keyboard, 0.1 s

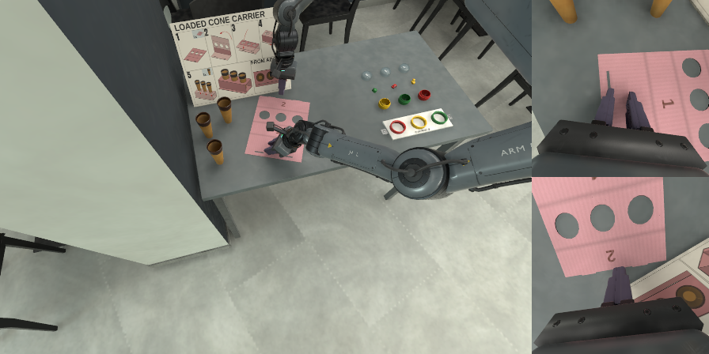R 56 786 759, -3 99 -14, -98 0 19, 0. L 9 813 503, -52 82 25, 43 0 90, 24. Base. Camera 833, -1 91 42, 100 1 0

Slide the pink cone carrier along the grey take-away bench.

L> d1 s6
